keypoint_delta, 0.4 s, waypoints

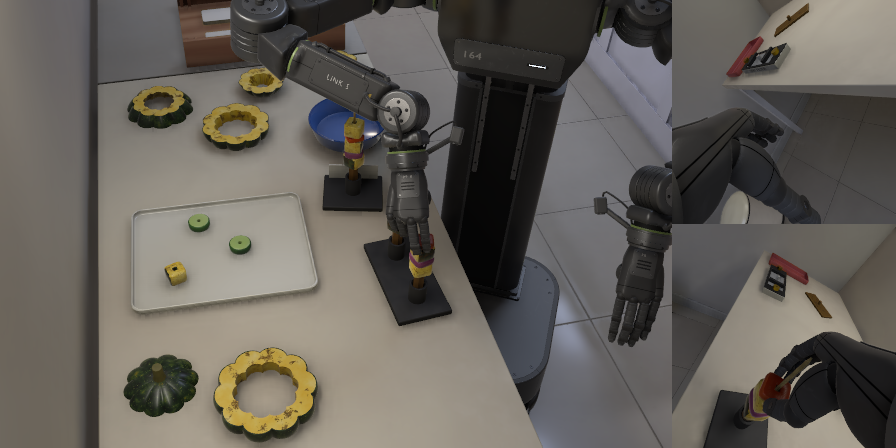R 138 898 893, 18 98 -2, -11 0 -99, 24, tips 14 21 104, 19 57 105, 5 57 104, -8 36 47, -18 35 43. L 438 964 798, 0 100 0, 31 0 95, 81, tips 13 10 103, 18 -89 104, 3 -90 105, -11 -90 102, -24 -88 86. Base. Camera 1850, 0 70 72, 100 0 0

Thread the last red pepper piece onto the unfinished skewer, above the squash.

R500499500501501505500501496t500499500i500501500m500501500r500500500l500499501 L500500500 B500500500
